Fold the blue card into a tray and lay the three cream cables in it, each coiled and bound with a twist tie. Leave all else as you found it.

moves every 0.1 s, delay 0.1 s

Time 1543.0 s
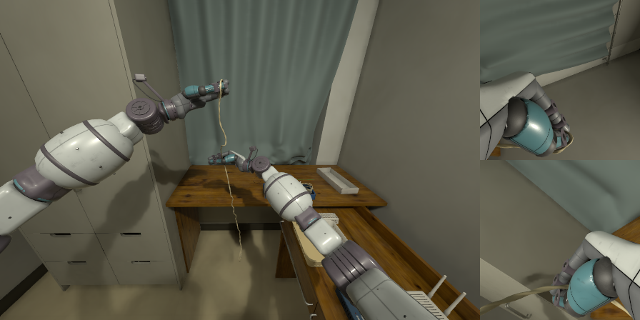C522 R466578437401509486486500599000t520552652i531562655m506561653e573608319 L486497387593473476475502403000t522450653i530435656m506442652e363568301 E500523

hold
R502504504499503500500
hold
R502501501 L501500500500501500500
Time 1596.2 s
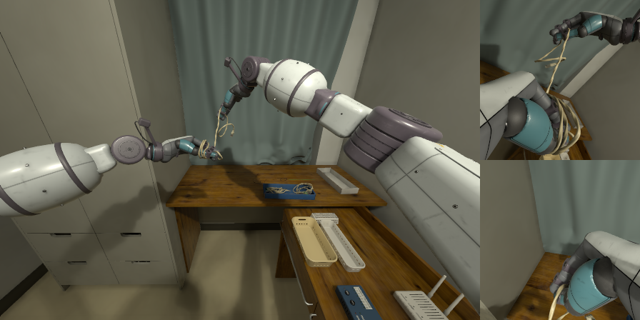C522 R479522440447585499497500600000t521556651i531565656m506562654e575523331 L475554385594532492491500400000t522448653i531435656m507443652e345555280 E500523

R512472460500501482500 L489524535500500506500e512508517
R510478456500501486500 L492518539500500505500e515506521
R507487453499500491500 L495512542e519506525
R503493454499500494500 L498506541500499502500
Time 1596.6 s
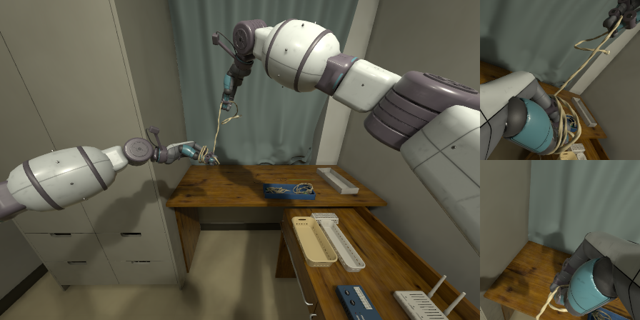C522 R485512426467594501499499600000t521556651i531565656m506562654e579509326 L471563398592539491490500400000t523447653i532435656m506445651e350560287 E500523

R502497470 L499502527
R500500488 L500501510
hold
R497500499
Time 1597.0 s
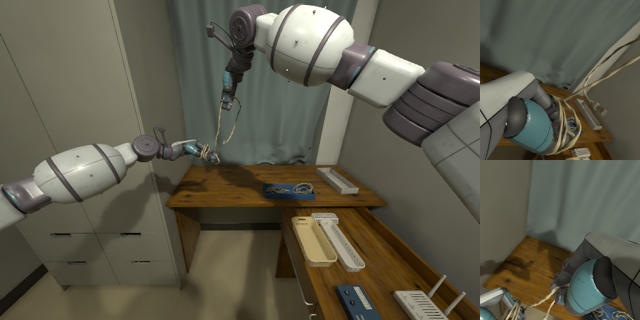C522 R486510413472596501500499600000t521556651i531565656m506562654e585506323 L470565410591540491491500400000t523447653i532435656m506445651e355562294 E500523

hold
hold
L501500500
R502501500 L502500501
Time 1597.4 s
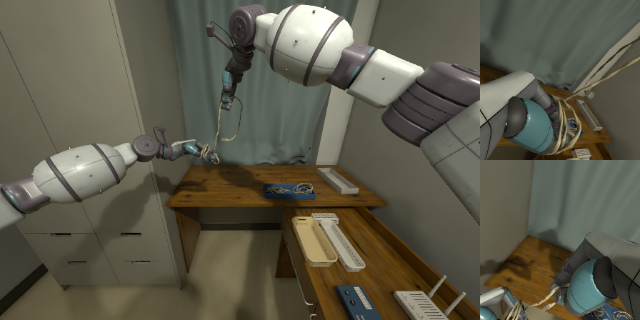C522 R485510413472596500500500600000t521556651i531565656m506562654e585506323 L470565410591540492491500400000t523447653i532435656m506445651e355562294 E500523

hold
R500500500
hold
hold
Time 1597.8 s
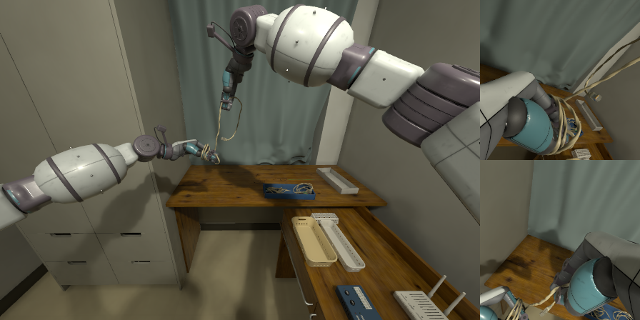C522 R486511413472596500499500600000t521556651i531565656m506562654e585506323 L470565410591540492491500400000t523447653i532435656m506445651e355562294 E500523

hold
hold
L500501500
hold
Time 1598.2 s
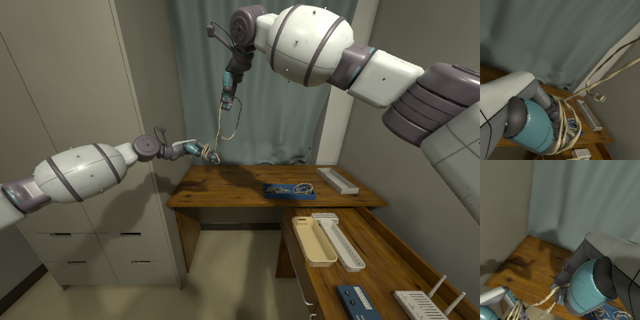C522 R486510413472596500499500600000t521556651i531565656m506562654e585506323 L470565410591540492491500400000t523447653i532435656m506445651e355562294 E500523

hold
hold
hold
hold
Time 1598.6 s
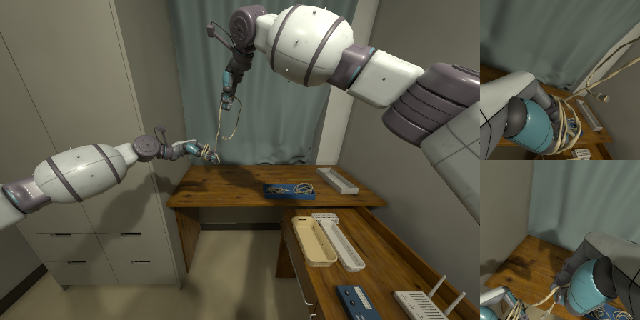C522 R486510413472596500499500600000t521556651i531565656m506562654e585506323 L470565410591540492491500400000t523447653i532435656m506445651e355562294 E500523

hold
hold
hold
hold
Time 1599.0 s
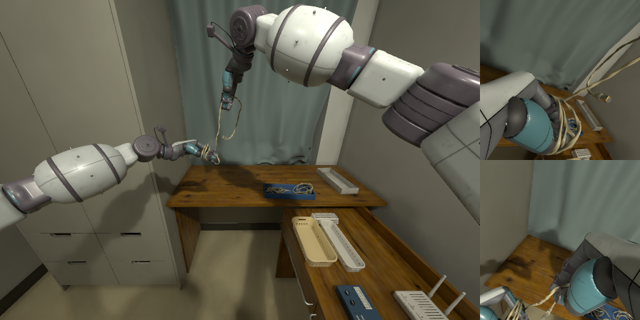C522 R486510413472596500499500600000t521556651i531565656m506562654e585506323 L470565410591540492491500400000t523447653i532435656m506445651e355562294 E500523

hold
hold
hold
hold
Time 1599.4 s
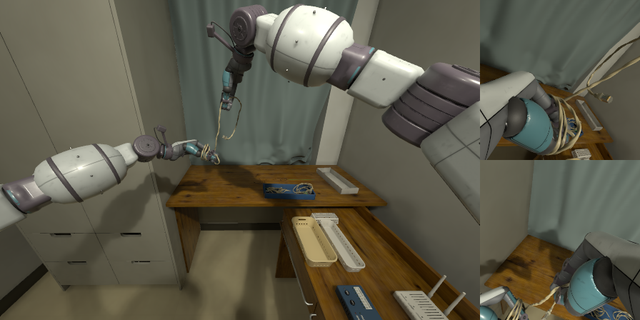C522 R486510413472596500499500600000t521556651i531565656m506562654e585506323 L470565410591540492491500400000t523447653i532435656m506445651e355562294 E500523

R491503487500498503500 L508497518500500499500
R482507474500496506500e514507498 L516494535500500498500
R481514469499494510500e521516499 L521489540499500497500
R484520471498492514500e525527501 L520483536499500496500
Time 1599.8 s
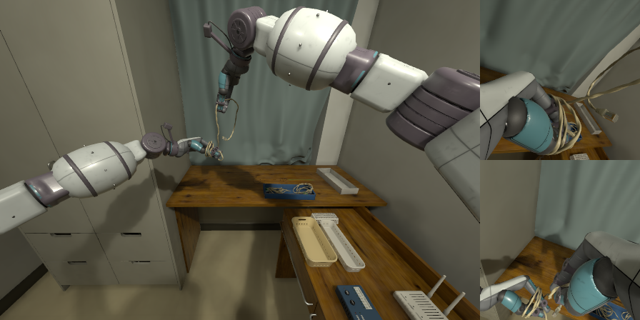C522 R481512407467594499496499600000t521556651i531565656m506562654e588508323 L475563419592538491491500400000t523447653i532435656m506445651e361563300 E500523

R485528473497490518500e530542502 L518475529500500494500m501502499
R484532475497489521500e530551502 L515467523500499493500
R486538480495488523500e528561502 L512465516499499493500
R487542486494487524500e523568501 L510463510499499493500
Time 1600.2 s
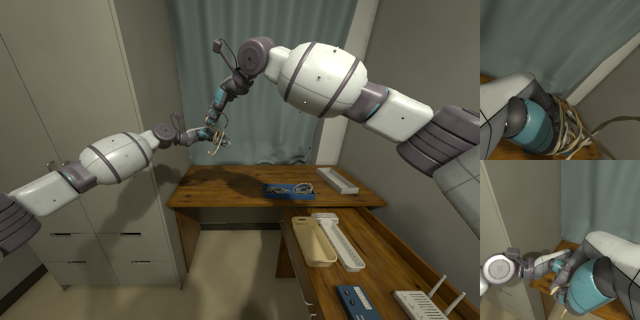C522 R473524396445583490482500598000t521557651i531566656m506562654e599523323 L481551430595531491491500400000t523448653i532435656m507445651e372562310 E500523

R489544495493489525500e517571500 L509462504499499492500
R491546504492491526500e510573498 L508458497499500492500
R492547513491494525500e502573497 L507461488499500492500
R492544520491496524500e493569497 L505459480499500492500
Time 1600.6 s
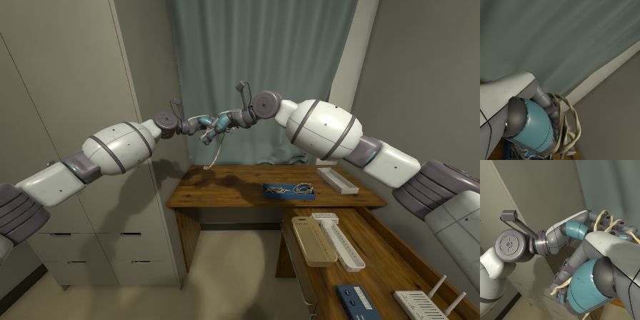C522 R469541395423559475469500595000t521557650i531566656m506562654e607550323 L485535430598520491491500400000t523448653i532435656m507445651e376559313 E500523

R493541528492498520500 L502465472498500494500
R495536536494500516500 L501470465498501495500e479486484
R498524543496502512500 L500479460499501497500t502475489i496522491e475486480
R500516543497503508500 L499488461500500498500t501479491i497520492m500501499e476490479
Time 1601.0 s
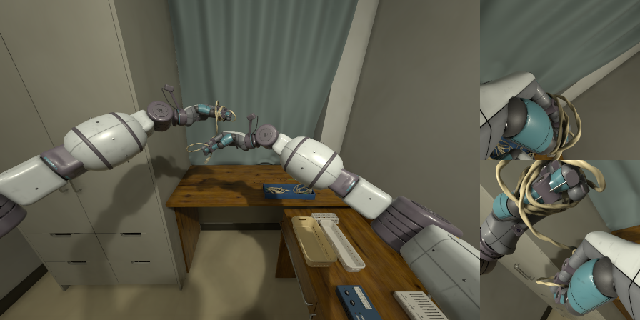C522 R466554408411534469467500594000t521557650i531565656m506562654e601574323 L487521418599511491491500400000t523447653i532435656m507445651e370554309 E500523

R500508528 L499494475t501476490i496521491e485495486
R500502511500502502500 L499496490500501499500t500472488i493521491m500501499e495499495
Lt501470487i493522490
Li499524490m500502499
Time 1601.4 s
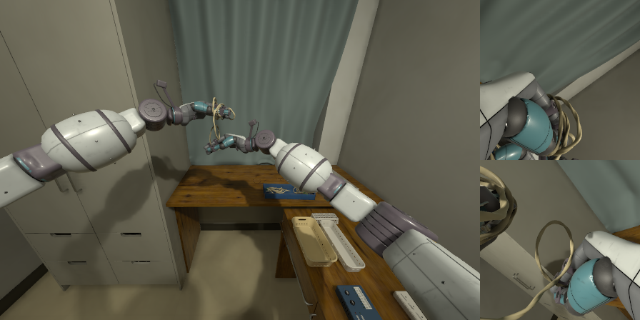C522 R466557417409529470469500595000t521557650i531565656m506562654e594580325 L486518410599510492492500400000t521449653i529436655m507445651e363551303 E500523

hold
hold
hold
L498500500
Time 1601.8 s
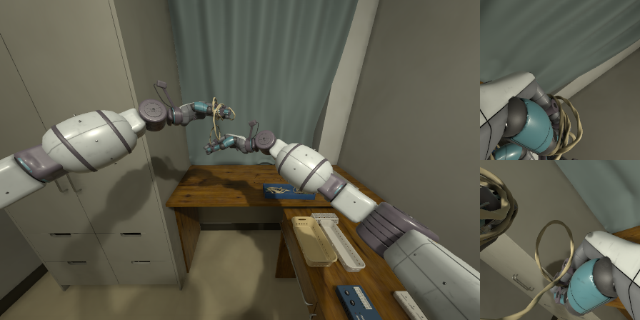C522 R466557417409528471470500595000t521557650i531565656m506562654e594580324 L486519410599510491491500400000t522449653i532436655m507446651e363552303 E500523

L499500500
hold
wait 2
Rt503508497i498487495m500499499
Rt501488502i500507500m500511501
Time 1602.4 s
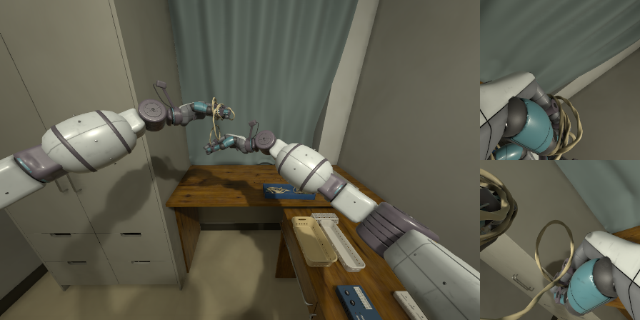C522 R466557417409529471470500595000t521557650i531565656m506562654e594580324 L486519410599510491491500400000t522449653i532436655m507446651e363552303 E500523

Rt501469504i500531502m499533502
Rt501461503i501532500m500539501
Rt500466501i499529499m500528500
Ri499514497m500514499
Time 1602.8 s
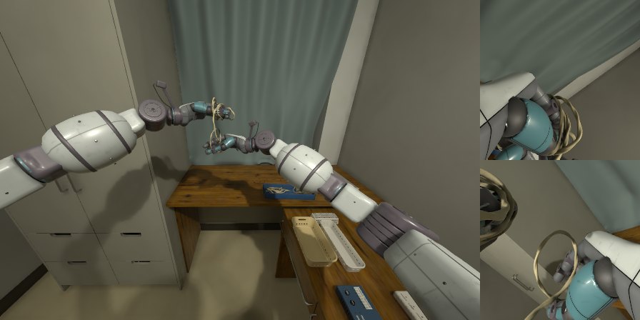C522 R466557417409529471470500595048t521526654i531593657m506595655e594580324 L486519410599510491491500400000t522449653i532436655m507446651e363552303 E500523

hold
hold
hold
hold
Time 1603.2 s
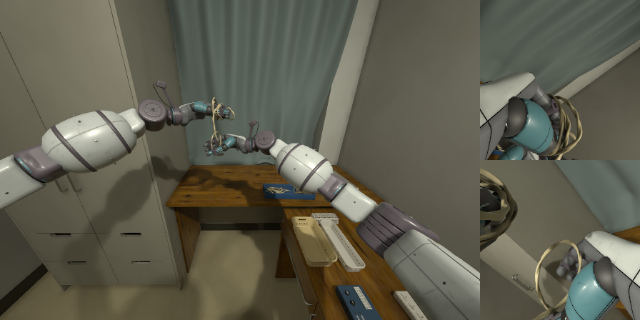C522 R466557417409529471470500595070t521513653i530603654m506603655e594580324 L486519410599510491491500400000t522449653i532436655m507446651e363552303 E500523

hold
hold
hold
hold
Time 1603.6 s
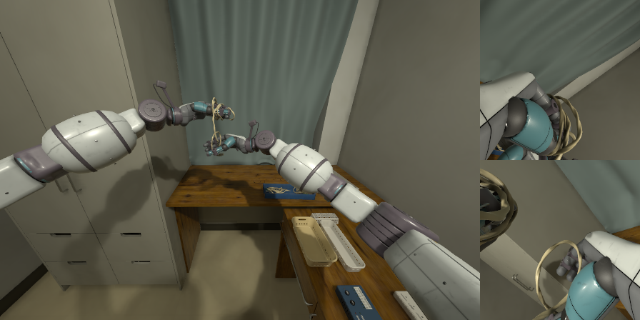C522 R466557417409529471470500595070t521513653i530603654m506604655e594580324 L486519410599510491491500400000t522449653i532436655m507446651e363552303 E500523

hold
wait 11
R506504500
R517510499
R525514498499500500500 L500501500
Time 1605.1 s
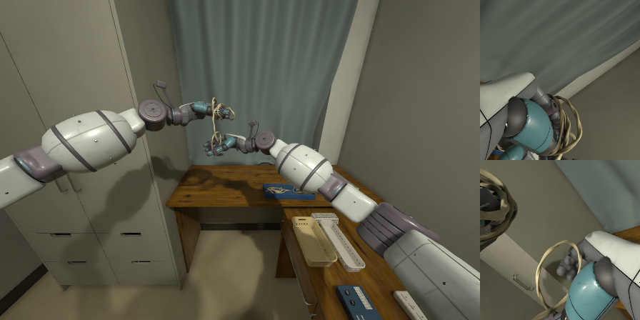C522 R467557417409529471470500595070t521513653i530603654m506604655e594580324 L486519410599510491491500400000t522449653i532436655m507446651e363552303 E500523

R528514496 L500501500
R523512493499499502500 L495503499
R517511490497499504500 L488507497500500499500
R507508485495499506500e513513489 L480512496500500498500
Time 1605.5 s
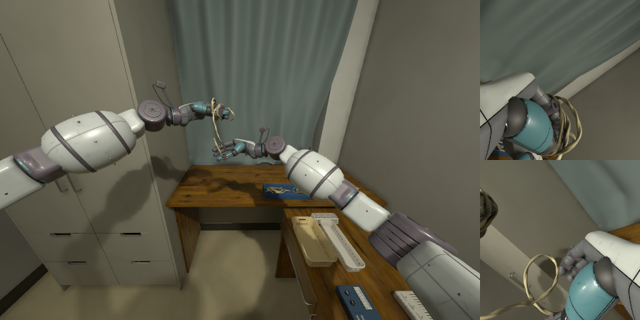C522 R477563416408527471470500595070t521513653i530603654m506604655e601586320 L485519409599510491491500400000t522449653i532436655m507446651e362552302 E500523

R500504481493500507500e512512489 L472516495499500497500
R493501476491500509500e509515489 L465520493500500497500
R488499472489499511500e506519489 L460525491500500496500t502477491i497519492m500499500
R485498470488499513500e504520489 L457527491499500496500t501482493i497516494m500498501
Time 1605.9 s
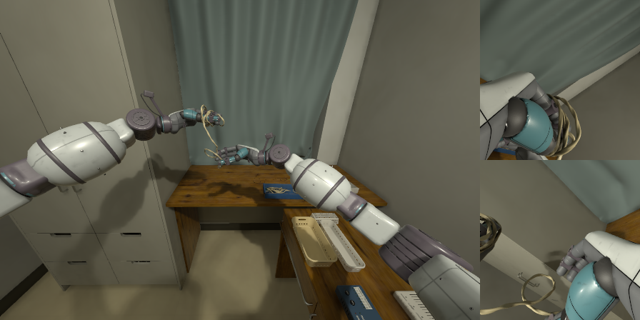C522 R478565408406515469470506595070t521513653i530603654m506604655e606592315 L474525407599506491491500400000t522449653i532436655m506446651e357560296 E500523

R483496469489499513500e503520489 L456527492499501495500t501479492i495517493m500499501
R487497475491499510500e501515491 L466520493500501496500t500476490i493518492m500501500
R494500488495499505500e499509496 L484512497t502473489i496521491m500502499
R499499498e498503499 L498501499t504470487i499524490m500503498
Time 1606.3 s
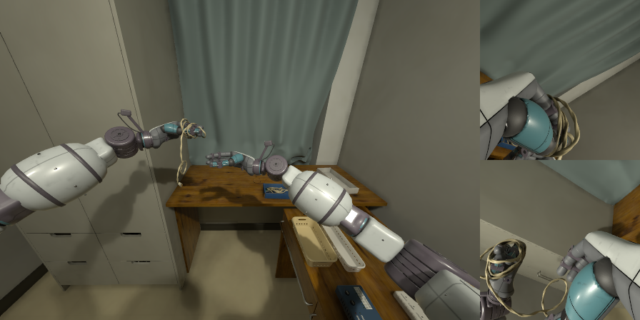C522 R473563397406496467467514593070t521513653i530603654m506604655e608599310 L459535404600501492492500400000t521449653i530436655m507445651e351571286 E500523

Re499501500
Li496522490
Li498523490
hold
